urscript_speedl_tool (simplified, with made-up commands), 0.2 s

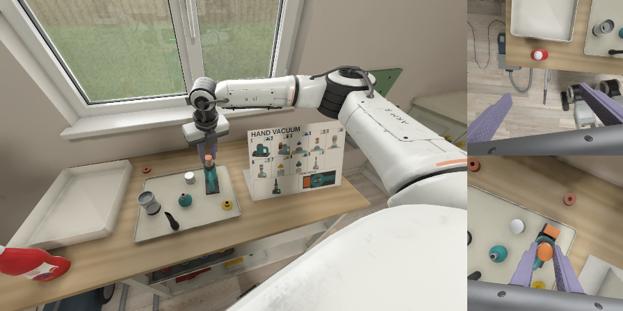R -95 399 417, -10 98 19, 87 0 49, 30. L -455 199 42, 0 100 0, 88 0 48, 128. Base. Head -28 43. Camera 1208, 0 68 73, 100 0 0

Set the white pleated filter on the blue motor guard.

right: speedl(in_tool([0.000, 0.000, 0.000, 0.03, 0.02, 0.00]), a=5)
right: rq_move(166)
left: speedl(in_tool([0.000, 0.000, 0.000, 0.00, 0.00, 0.00]), a=5)
left: rq_move(0)
set_base([0.000, 0.000, 0.00])
set_head([0.00, 0.00])
